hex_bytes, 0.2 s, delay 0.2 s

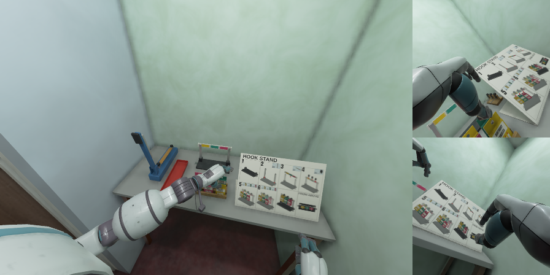R 357 621 229, 35 51 79, 21 -86 47, 15, tips 21 33 153, 23 83 154, 8 54 93. L 101 559 502, 53 70 48, -59 71 -38, 59, tips 22 -1 153, 22 -107 154, 8 -55 93. Base. Head 23 32. Camera 744, 0 53 85, 100 0 0

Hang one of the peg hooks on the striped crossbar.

800800800800800800DED80080080080080080080080080065B6608907507D490BB587F37AA80180085C7FF800800800800800800800800
